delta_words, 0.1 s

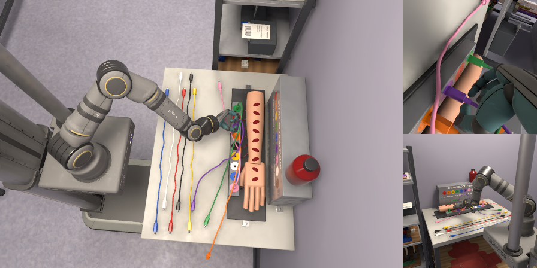R 136 1015 421, 86 47 -22, 24 0 97, 7, tips 15 26 90, 15 53 91, 6 37 62. Base. Camera 1901, -1 94 35, 100 1 0

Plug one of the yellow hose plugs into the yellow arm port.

R left 9 up 5 away 3 close 1t501500500i500500500m500500500 B500500500
